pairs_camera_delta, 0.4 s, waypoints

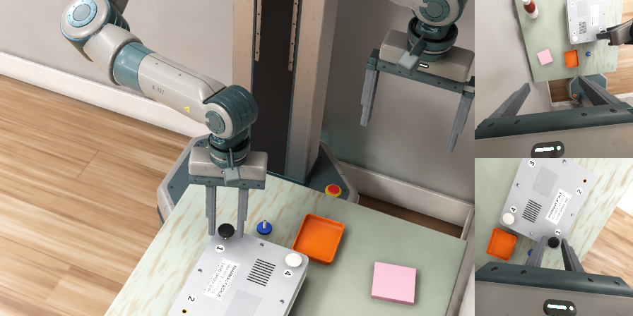R -20 126 1427, -3 77 64, -100 -8 4, 39. L 273 -46 1262, -2 69 73, -91 -31 27, 128. Camera 1212, 2 -69 -73

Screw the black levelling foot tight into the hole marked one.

R: position x=+1 y=-1 z=-2 rotation rx=+7.2 ry=+0.6 rz=-0.4 | L: position x=+0 y=+0 z=+0
